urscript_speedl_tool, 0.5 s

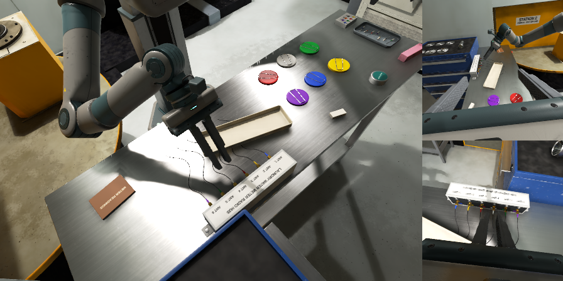R -26 514 270, 40 76 -50, -79 1 -62, 18. L 299 307 614, -72 38 -58, -64 -5 77, 128. Camera 600, -8 84 54, 100 10 0

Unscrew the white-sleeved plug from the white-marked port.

speedl(in_tool([-0.003, 0.020, 0.085, 0.87, -0.01, 0.75]), a=5) # right
rq_move(219) # right
speedl(in_tool([0.000, 0.000, -0.001, 0.00, 0.00, 0.00]), a=5) # left
rq_move(0) # left
